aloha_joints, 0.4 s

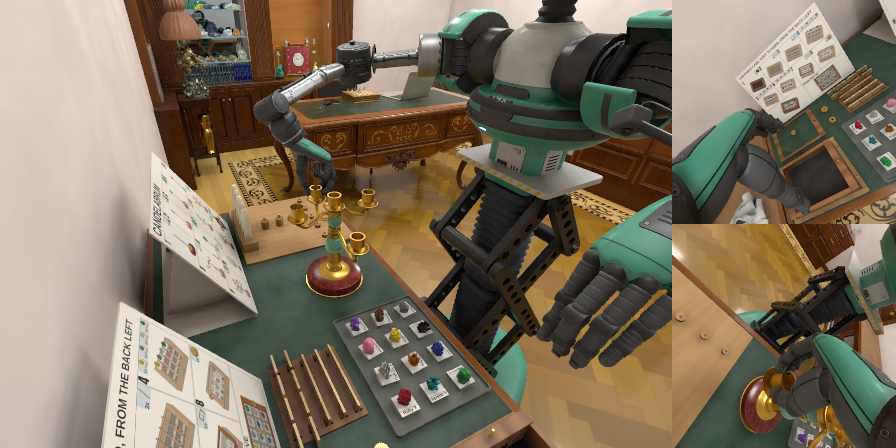R joints 86 36 -95 71 115 -100 -150, 469 -178 195, 10 22 -97, -99 0 -10, 20, tips 17 30 124, 24 63 124, 5 66 124, -10 43 56, -22 41 51. L joints 120 107 -109 123 76 -66 18, 395 430 315, 0 1 -100, -100 0 0, 96, tips 15 12 123, 21 -106 124, 4 -106 125, -13 -107 122, -28 -104 102. Torso joints 342. Base. Camera 734 544 579, -34 -77 -53, -91 41 0
[2.100, 1.870, -1.902, 2.145, 1.331, -1.148, 0.314, 1.00, 0.015, 0.012, 0.123, 0.021, -0.106, 0.124, 0.004, -0.106, 0.125, -0.013, -0.107, 0.122, -0.028, -0.104, 0.102, 1.506, 0.630, -1.666, 1.239, 2.013, -1.742, -2.611, 0.20, 0.017, 0.030, 0.124, 0.024, 0.063, 0.124, 0.005, 0.066, 0.124, -0.010, 0.043, 0.056, -0.022, 0.041, 0.051, 0.342, 0.000, 0.000, 0.000]

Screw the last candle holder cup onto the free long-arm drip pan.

[2.099, 1.870, -1.903, 2.145, 1.330, -1.148, 0.314, 1.00, 0.015, 0.012, 0.123, 0.021, -0.106, 0.124, 0.004, -0.106, 0.125, -0.013, -0.107, 0.122, -0.028, -0.104, 0.102, 1.506, 0.720, -1.669, 1.324, 2.084, -1.592, -2.350, 0.05, 0.017, 0.045, 0.120, 0.023, 0.058, 0.123, 0.006, 0.057, 0.121, -0.010, 0.043, 0.056, -0.021, 0.041, 0.051, 0.342, 0.000, 0.000, 0.000]
